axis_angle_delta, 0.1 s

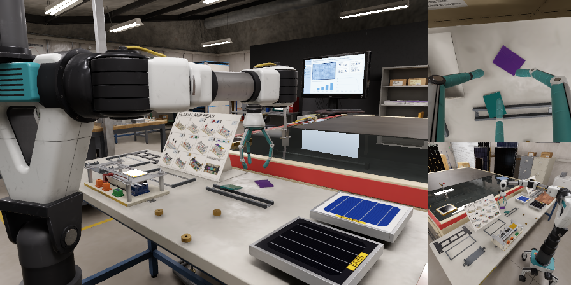R 675 -315 83, -1 0 -100, -86 -50 1, 74, tips 0 -43 199, 37 22 200, -37 21 199. Base. Camera -424 -527 374, 93 32 -18, 32 -95 -2

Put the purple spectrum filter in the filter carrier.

position: 1.9 -3.5 -1.8; rotation: -0.08 -0.16 -0.98 3.2; gripper: 7.4; thumb: 0.0 0.0 0.0; index: 0.0 0.0 0.0; middle: 0.0 0.0 0.0
base: 0.0 0.0 0.0
